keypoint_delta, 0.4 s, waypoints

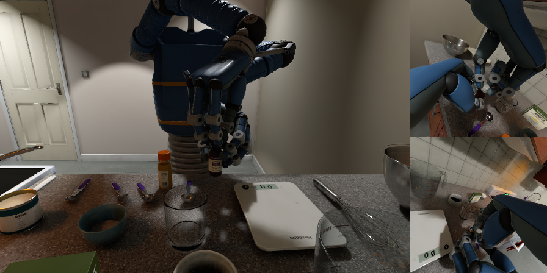R 30 149 482, -7 99 -7, -68 -10 -73, 10, tips 26 53 197, 42 88 199, 10 91 199, -18 66 95. L 33 203 491, -28 55 -79, -94 1 34, 26, tips 27 -46 198, 42 -98 199, 11 -99 199, -18 -68 91. Camera 1214, 0 30 95, 100 -1 0

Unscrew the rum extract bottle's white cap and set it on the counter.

R495500503494498491526500496t503533488i497485494m499485493r500502496 L516499493487502512455502514t503467490i497516494m499517493r500501500
